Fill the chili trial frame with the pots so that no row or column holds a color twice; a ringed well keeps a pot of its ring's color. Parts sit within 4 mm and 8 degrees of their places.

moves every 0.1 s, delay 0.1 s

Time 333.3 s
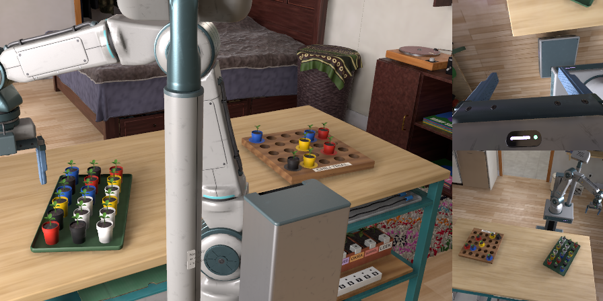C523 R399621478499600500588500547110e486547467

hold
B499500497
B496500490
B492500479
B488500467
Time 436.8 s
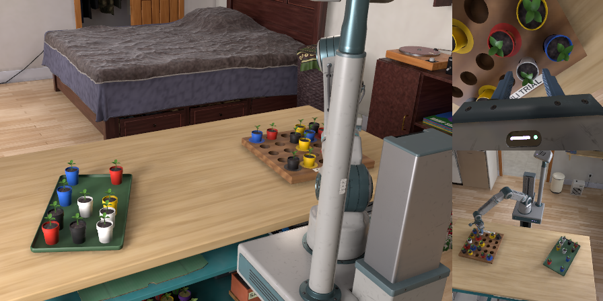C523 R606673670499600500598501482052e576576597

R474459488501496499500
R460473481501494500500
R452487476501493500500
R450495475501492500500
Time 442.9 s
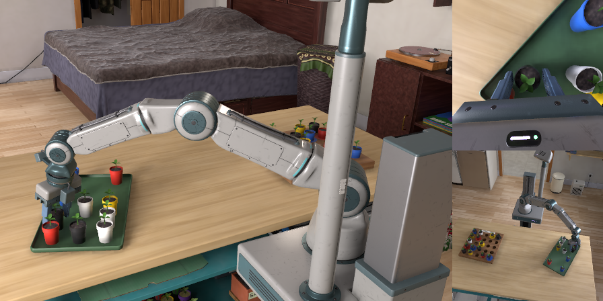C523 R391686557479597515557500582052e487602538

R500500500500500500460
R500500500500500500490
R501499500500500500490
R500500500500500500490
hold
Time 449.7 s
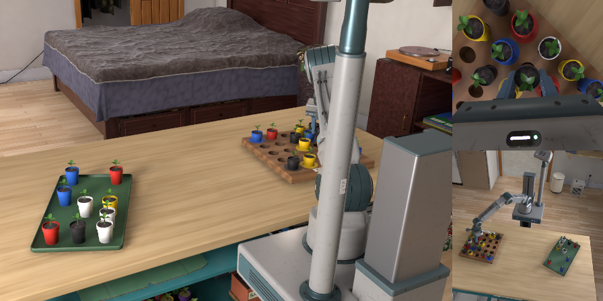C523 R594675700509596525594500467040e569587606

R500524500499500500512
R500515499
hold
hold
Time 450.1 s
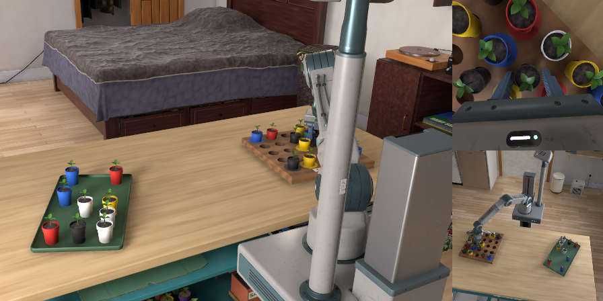C523 R593685700509597524595500467052e569591608

hold
hold
R500482500
R499464500
R495450497501499500500
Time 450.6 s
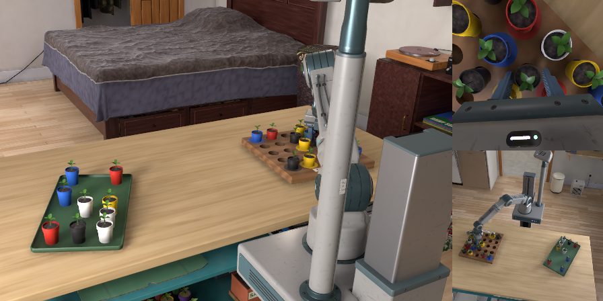C523 R593680700509597524594500467052e569588606

R488450493501497500500
R474460485501494500500
R462473476501492500500
R453487471501491499500
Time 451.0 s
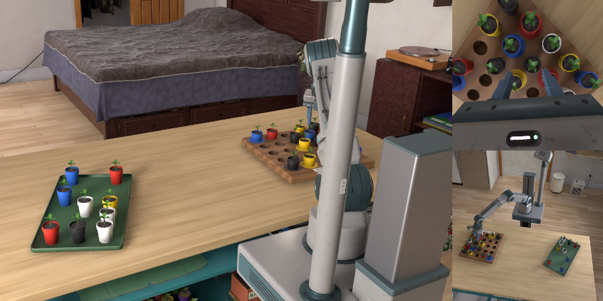C523 R586662696507596526596500473052e565576596

R451495469502491499500
R450500469502490500500
R451501469501490500500
R451501469501490500500
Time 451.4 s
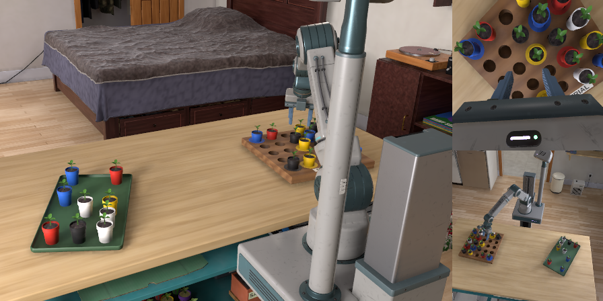C523 R566660683504595530599500486052e558566584

R450501469501490500500
R450501469502490500500
R451501469502491500500
R451501470502491500500
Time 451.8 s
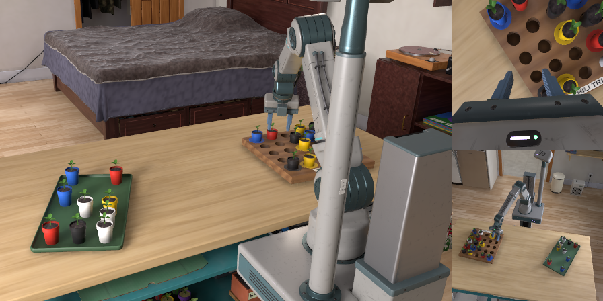C523 R546661669500595532600500500052e553560573

R451501470502490500500
R451501469502490500500
R450501469501490500500
R450501469501490500500
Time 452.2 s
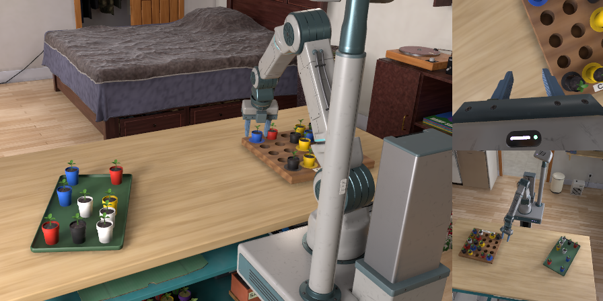C523 R526661656495594535599500514052e549556564

R450501469502490500500
R451501469502490501500
R451501469502490501500
R451501470501490501500
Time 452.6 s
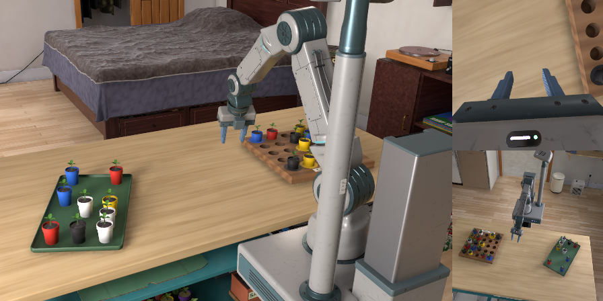C523 R506661643489593536596500528052e544555557

R450501469501490501500
R450501469502490501500
R450501469502490501500e481502485
R450501469502490501500e480504486
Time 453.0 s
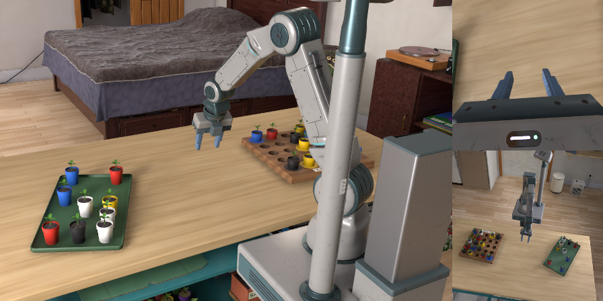C523 R485662629483592536591500541052e538555552

R450501469502490501500
R451501469502491501500
R451501469501491501500
R450501469501490501500
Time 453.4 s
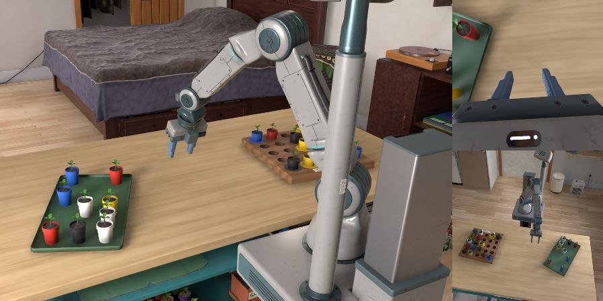C523 R465662616477590536585500553052e530558546

R450501469502490501500
R450501469502490502500
R451501468501490502500
R451501469501490502500
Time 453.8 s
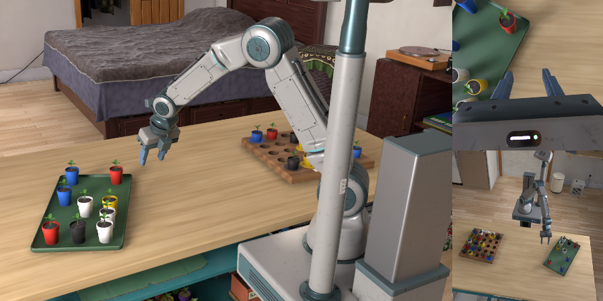C523 R447663604472589535577500563052e524560543

R450501469501490501500
R449501469502490501500
R450502469502490502500
R451505469501490502500
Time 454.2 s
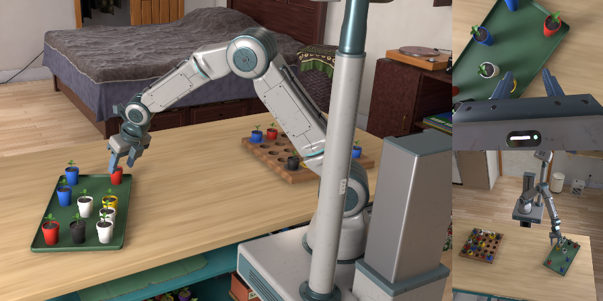C523 R424663589465588532566500575052e513568539

R453509471501490502500
R463517477501493502500
R476521484501495502500
R490515493
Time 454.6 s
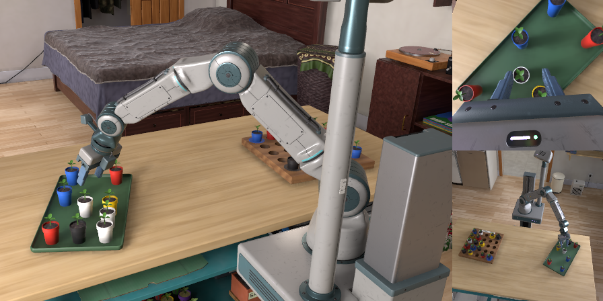C523 R407668577459587528557500582052e504576537

hold
hold
hold
R500500500
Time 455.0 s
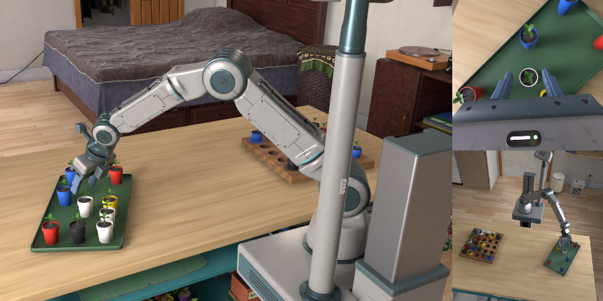C523 R406671576458586528556500583052e503577537

hold
R500510500
R500529501
R500538501
R500533501
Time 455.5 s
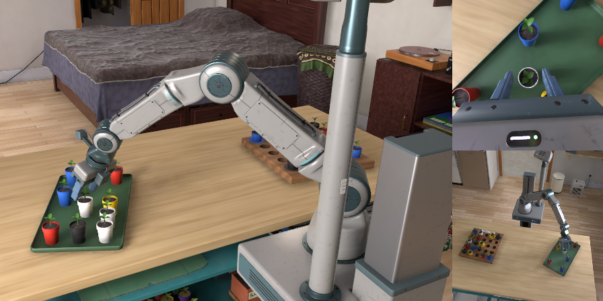C523 R405680576458587528556500583052e500581537

R501519500
R501509500
hold
hold
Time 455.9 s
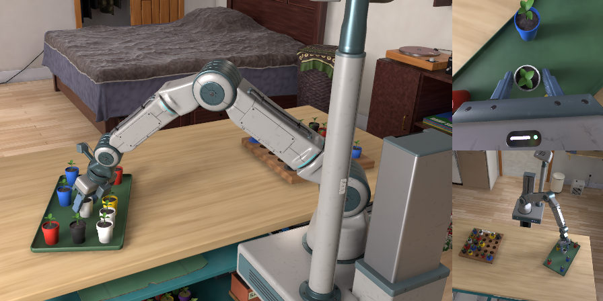C523 R405686576458586528556500583052e498583537

R500499500500500500460
R500499500500500500460
R500500500500500500460
hold
